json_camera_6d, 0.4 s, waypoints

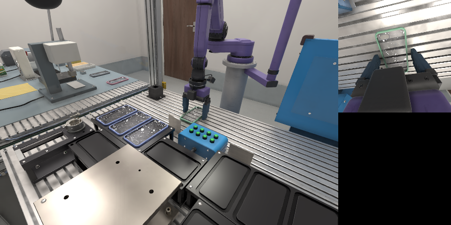R 113 0 727, 0 86 50, -76 -33 56, 88. Camera 387, 0 -86 -51
{"arm": {"position": [0.113, 0.000, 0.727], "rotation": [-0.653, 0.382, -0.654, -0.758, -0.328, 0.564], "gripper": 0.088}}

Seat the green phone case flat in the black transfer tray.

{"arm": {"position": [0.113, 0.000, 0.727], "rotation": [-0.660, 0.379, -0.649, -0.751, -0.333, 0.570], "gripper": 0.059}}
